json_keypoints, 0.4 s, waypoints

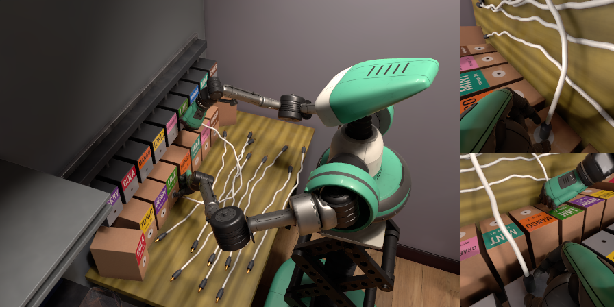R 656 -137 275, 72 -44 -54, -5 74 -67, 15, tips 15 26 124, 15 69 126, 6 44 68, -10 41 61, -22 40 55. L 619 52 66, 73 22 -65, 1 94 34, 15, tips 16 -26 124, 16 -68 125, 7 -43 68, -10 -42 59, -22 -40 54. Base. Camera 45 981 1264, 27 -68 -68, -93 -36 0
{"right": {"points": [569.5, -85.2, 339.6, 656.8, -150.6, 286.5, 655.0, -124.4, 263.0], "thumb": [14.8, 25.9, 124.1], "index": [15.2, 68.6, 125.8], "middle": [6.5, 43.7, 68.3], "ring": [-9.7, 41.1, 60.5], "little": [-21.7, 40.1, 55.0]}, "left": {"points": [531.2, 25.4, 143.3, 618.8, 68.5, 71.3, 618.4, 35.9, 59.7], "thumb": [15.5, -26.1, 124.1], "index": [15.6, -68.0, 124.9], "middle": [6.7, -43.4, 68.0], "ring": [-10.0, -42.2, 59.2], "little": [-21.8, -39.8, 54.1]}, "base": [0.0, 0.0, 0.000]}

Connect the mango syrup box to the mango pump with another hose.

{"right": {"points": [565.3, -79.8, 344.8, 652.7, -145.8, 292.7, 651.0, -119.5, 268.7], "thumb": [14.9, 25.8, 124.4], "index": [14.9, 68.6, 125.7], "middle": [6.5, 43.5, 74.1], "ring": [-9.8, 40.4, 63.6], "little": [-20.8, 39.2, 57.9]}, "left": {"points": [527.6, 23.9, 151.4, 615.0, 67.3, 79.4, 614.7, 34.2, 67.6], "thumb": [15.2, -25.7, 124.3], "index": [15.6, -68.3, 124.8], "middle": [6.5, -43.1, 74.2], "ring": [-10.0, -39.7, 64.6], "little": [-21.1, -39.5, 57.3]}, "base": [-0.6, 0.8, 0.000]}
